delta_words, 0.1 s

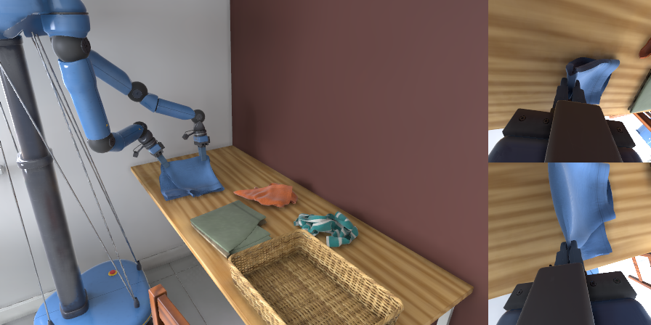R -399 682 1562, 49 87 5, 46 -20 -86, 7. L -221 685 1657, 9 98 -18, 46 -21 -86, 11. Base. Camera 805, 0 39 92, 100 0 0

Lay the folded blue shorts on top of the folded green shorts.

R left 1 close 3 L up 1 tipaway 0 close 5 B500500500
